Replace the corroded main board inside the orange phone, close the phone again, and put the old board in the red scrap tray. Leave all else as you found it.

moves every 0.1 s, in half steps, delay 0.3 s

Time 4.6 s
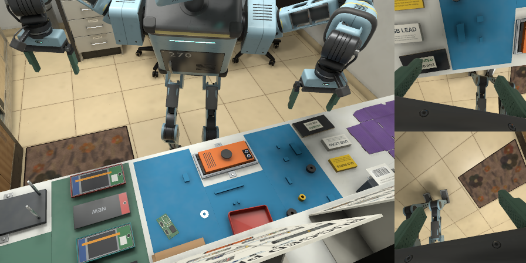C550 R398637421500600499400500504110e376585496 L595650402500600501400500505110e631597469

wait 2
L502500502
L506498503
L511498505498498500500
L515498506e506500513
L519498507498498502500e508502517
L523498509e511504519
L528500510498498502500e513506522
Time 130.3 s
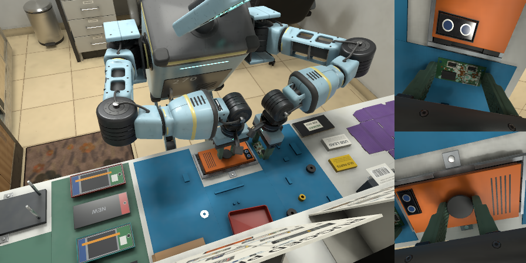C550 R532687381500600499406500465037e457628363 L563693392500600500470500595069e629623431

hold
R500500500500500500514
hold
hold
hold
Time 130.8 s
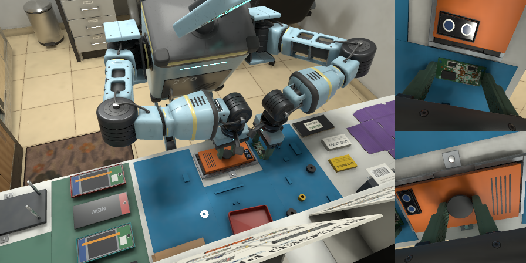C550 R532687381500600500406500465042e457628363 L563693392500600500470500595069e629623431

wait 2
R500490500 L500492498
R500474500 L500474498
R495450497 L497454490500494500500
R485426494e482456504 L493438479498486502500e496488499
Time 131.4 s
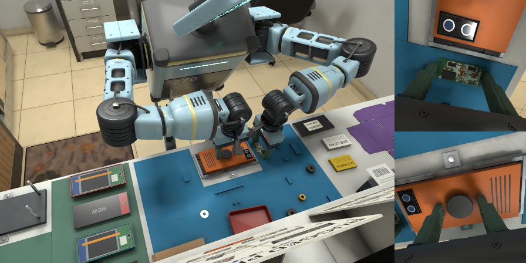C550 R532687381500600500406500465051e457628363 L563693392500600500470500595069e629622431

R464420487e462452505 L489442463498478502500e485470492
R441432480 L487460449498468502500e473468482
R422456475 L484476442496464501500e470478476
R411480468 L484488440496462501500
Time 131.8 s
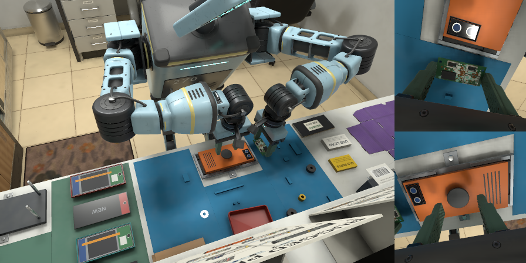C550 R530674380501600500406500465051e453620364 L562682389499600499463500593069e627618430

R407498469 L486496439496462503500
R407506469 L486500441496464503500
R422512475 L486500441494464503500
R447520483 L486500441494464501500
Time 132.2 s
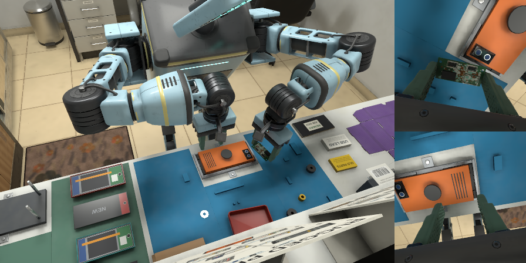C550 R513666374501600500406501465051e433619365 L559678377499600497440502580069e621615424

R472518490500500502500 L486500441496462503500e462496471
R491510495 L486502441496462503500
L486500441496464503500
L484500442496464503500
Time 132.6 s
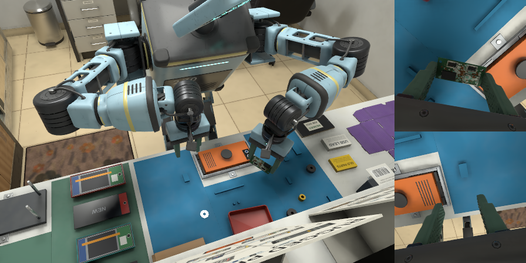C550 R498669369501600500406500465051e421623367 L555678364499600493420503560069e614615418

L484500442494462503500
L486500441494462501500
L486500441496464501500
L484500442496464503500e448504475
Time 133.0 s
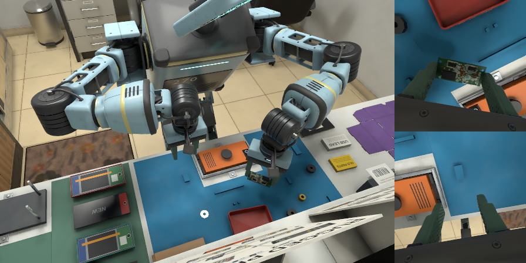C550 R498670369500600500406500465051e421623367 L552678351499600491407502536069e605616412

L484502442494464503500e446502477
L486502441494464501500
L486506445496466501500
L489512451496470503500
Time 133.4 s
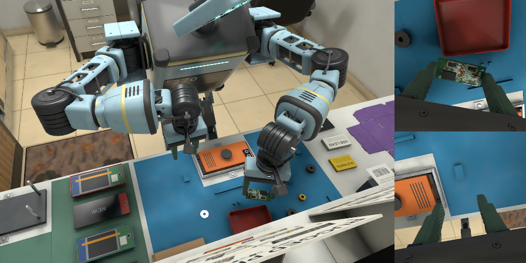C550 R498670369500600500406500465051e421623367 L548678338501599488400502508069e594618407

L493520467496478503500
L496524482498488500500
L499520494
hold
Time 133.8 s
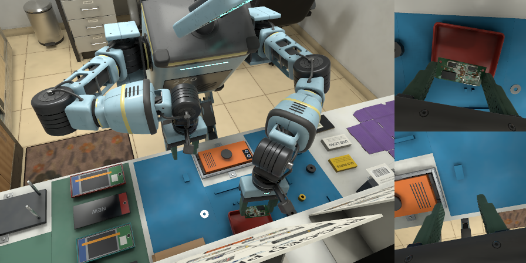C550 R498670369500600500406500465051e421623367 L546680327502599486401500484069e583622402

hold
hold
hold
hold
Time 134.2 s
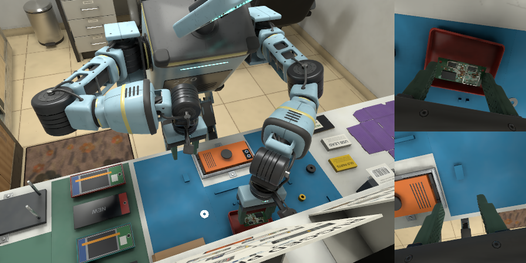C550 R498670369500600500406500465051e421623367 L545684326503599485402500481069e582624402

L497502506
L493504511
L495508507
L498512502
L500516500
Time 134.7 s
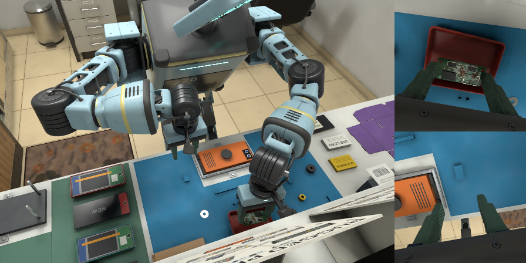C550 R498670369500600500406500465051e421623367 L545684327503599485402500481069e583623402

L502516500
L500516500
L500516500
L500516500
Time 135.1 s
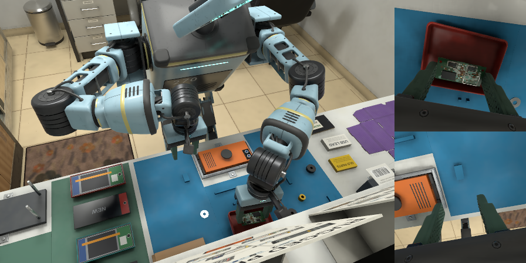C550 R498670369500600500406500465051e421623367 L544687328503599485402500481069e583625402

L500516500
L500512500
L500508500
L500504500
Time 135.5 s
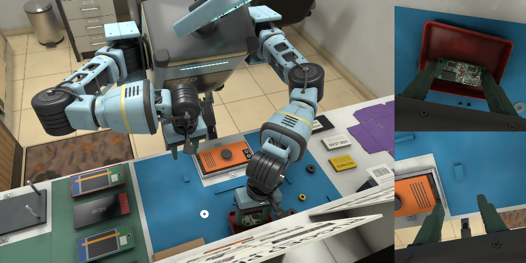C550 R498670369500600500406500465051e421623367 L544690328503599485402500481069e584627402

hold
hold
L500500500500500500510
L500500500500500500504
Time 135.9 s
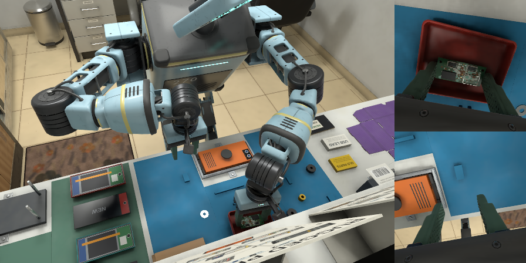C550 R498670369500600500406500465051e421623367 L544692328503599485402500481069e584627402

hold
hold
L500492500
L500480500e498482502
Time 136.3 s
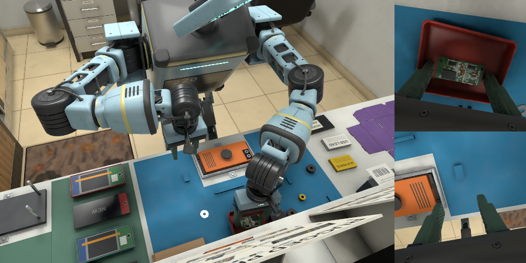C550 R498670369500600500406500465051e421623367 L544692328503599485402500481073e584627402

L500464500
L498450502
L503436508
L508422517
